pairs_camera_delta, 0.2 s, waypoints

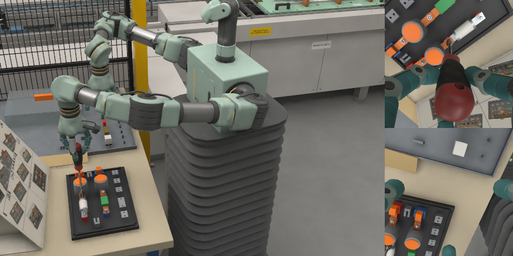R -338 -77 1807, -2 83 56, 100 2 2, 103, tips 0 -60 146, 52 30 147, -51 30 147. L -379 79 1550, -2 83 56, 13 55 -82, 24, tips 0 27 146, 19 -8 147, -9 -10 144. Base. Camera 2027, 3 -83 -56

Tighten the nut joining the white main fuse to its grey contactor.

R: position x=+0 y=+0 z=+0 grip=+1 thumb thumb_x=+0 thumb_y=+0 thumb_z=+0 index index_x=+0 index_y=+0 index_z=+0 middle middle_x=+0 middle_y=+0 middle_z=+0 | L: position x=+0 y=+0 z=-1 rotation rx=-0.5 ry=+5.1 rz=+3.7 grip=-15 thumb thumb_x=+0 thumb_y=-29 thumb_z=-15 index index_x=-24 index_y=+22 index_z=-19 middle middle_x=+14 middle_y=+15 middle_z=-11 | base forward=+0 left=+0 turn_left=+0.0
